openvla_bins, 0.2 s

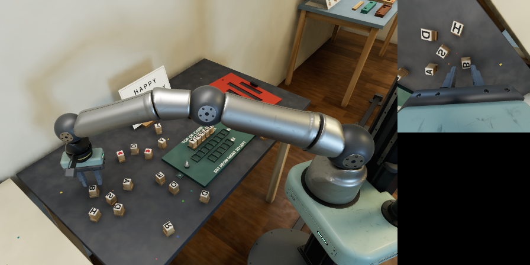R -332 152 921, 1 74 68, -99 10 -9, 34. Base. Camera 786, 0 -74 -68

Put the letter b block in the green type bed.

124 133 128 127 127 126 79 128 128 128
